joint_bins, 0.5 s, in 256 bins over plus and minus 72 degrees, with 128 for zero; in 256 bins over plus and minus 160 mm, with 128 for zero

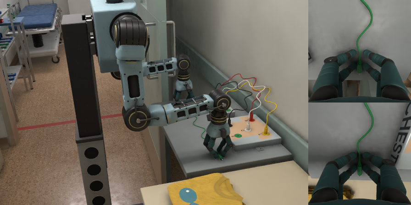R joints -7 5 1 105 5 -98 -4, 370 -260 15, 0 0 -100, 100 7 0, 13, tips 19 -14 131, 19 15 131, -19 14 131, -19 -14 131. L joints -6 5 -10 105 4 -98 12, 370 198 15, 0 0 -100, -100 -1 0, 14, tips 18 15 131, 19 -15 131, -19 -15 131, -19 15 131. Torso joints 847. Base. Camera -62 -1286 750, 17 89 -42, 98 -21 -5

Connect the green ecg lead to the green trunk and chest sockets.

128 128 128 127 128 129 128 1 128 135 128 128 123 128 128 128 128 128 127 128 129 128 128 126 128 129 128 1 128 123 128 128 133 128 128 127 128 128 128 128 127 128 128 128
